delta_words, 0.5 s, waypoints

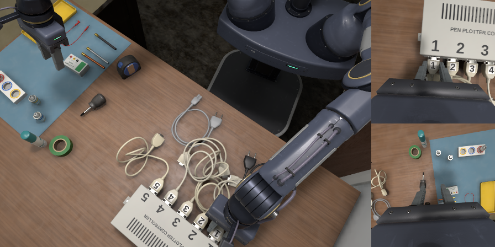R -332 567 377, -17 97 -20, -76 0 65, 39. L 84 730 -33, -25 91 -34, -80 0 60, 30. Camera 771, 0 94 34, 100 0 0

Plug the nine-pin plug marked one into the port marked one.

R right 0 L away 2 tipaway 0 open 15
